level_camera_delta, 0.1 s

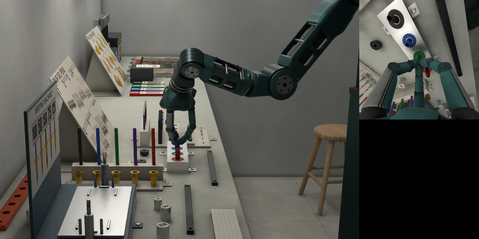R -3 487 1643, 0 100 0, 53 0 -85, 2, tips 0 -9 152, 9 5 152, -7 4 153. Base. Camera 564, 0 25 97, 100 -1 0

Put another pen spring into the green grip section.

R500500500500500500498t500499500i499500500m501500500 B500500500
